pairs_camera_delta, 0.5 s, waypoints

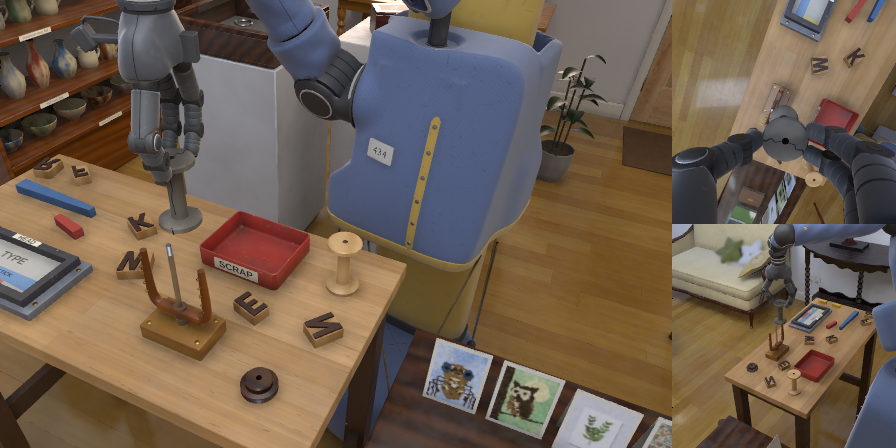R -208 -88 669, -4 80 59, 8 -59 80, 47, tips 0 -35 176, 15 35 178, -15 34 178. Base. Camera 646, 4 -80 -60

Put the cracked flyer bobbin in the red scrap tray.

position x=+68 y=+8 z=+192 rotation rx=+0.3 ry=+0.0 rz=-0.1 grip=-15 thumb thumb_x=+0 thumb_y=+18 thumb_z=-5 index index_x=+0 index_y=-15 index_z=-3 middle middle_x=+0 middle_y=-14 middle_z=-3 | base forward=+0 left=+0 turn_left=+0.0
